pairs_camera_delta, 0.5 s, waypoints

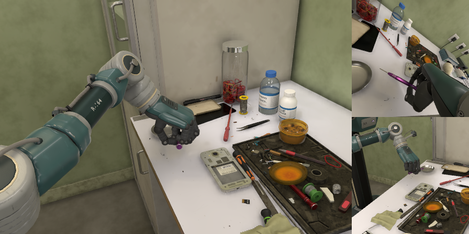R 9 69 703, 8 88 46, 100 -8 -3, 0, tips 17 35 106, 19 55 108, 6 45 63, -10 42 56, -22 41 51. Camera 447, -8 -87 -49

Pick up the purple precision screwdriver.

position x=-60 y=-31 z=+83 rotation rx=+0.7 ry=+24.4 rz=+14.1 grip=-1 thumb thumb_x=+0 thumb_y=+4 thumb_z=-1 index index_x=+1 index_y=-3 index_z=-2 middle middle_x=+0 middle_y=-1 middle_z=+1 ring ring_x=+0 ring_y=+0 ring_z=+1 little little_x=+1 little_y=+0 little_z=+0
